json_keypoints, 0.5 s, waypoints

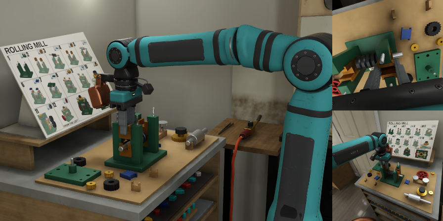R 538 -132 128, 0 0 -100, 11 99 0, 31. Camera -54 1172 576, 33 -91 -27, -94 -34 0
{"arm": {"points": [537.6, -131.5, 248.0, 534.7, -156.9, 128.0, 540.4, -106.3, 128.0]}}

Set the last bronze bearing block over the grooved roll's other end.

{"arm": {"points": [536.9, -131.7, 233.7, 536.0, -141.8, 113.7, 538.2, -121.9, 113.6]}}
